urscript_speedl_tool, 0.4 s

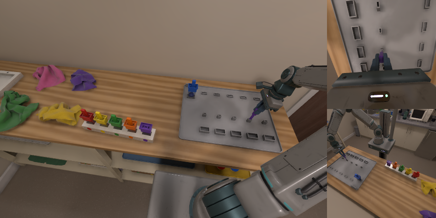R 465 607 458, -16 99 3, 16 0 99, 11. Base. Camera 1573, 0 79 61, 100 0 0

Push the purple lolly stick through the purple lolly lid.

speedl(in_tool([0.158, -0.047, -0.080, 0.00, 0.00, 0.00]), a=5)
rq_move(255)
set_base([0.000, 0.000, 0.000])
